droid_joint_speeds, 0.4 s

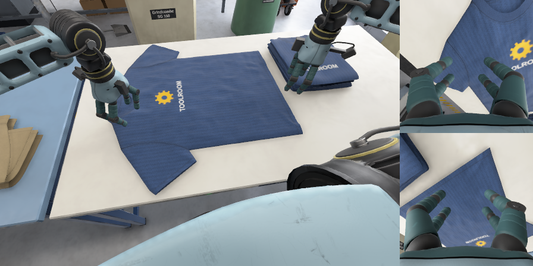R joints 17 104 -20 106 -78 84 56, 384 -476 160, 0 0 -100, -71 70 0, 67, tips 19 -44 131, 19 40 132, -19 40 132, -19 -40 132. L joints 98 22 -97 87 -82 87 20, 487 44 144, -1 0 -100, 71 -71 0, 54, tips 19 38 131, 19 -32 131, -19 -32 131, -19 32 131. Torso joints 678. Base. Camera 116 -29 542, 47 -21 -86, -40 -92 0

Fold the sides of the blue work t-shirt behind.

[-0.06, -0.08, -0.17, -0.05, -0.13, -0.21, -0.57, 0.45, 0.000, 0.002, 0.000, 0.000, 0.010, 0.001, 0.000, 0.010, 0.001, 0.000, -0.010, 0.001, -0.12, -0.01, -0.09, -0.20, -0.09, -0.12, 0.35, 0.44, 0.000, 0.004, 0.001, 0.000, -0.016, 0.003, 0.000, -0.016, 0.003, 0.000, 0.016, 0.003, 0.000, 0.000, 0.000, 0.000]
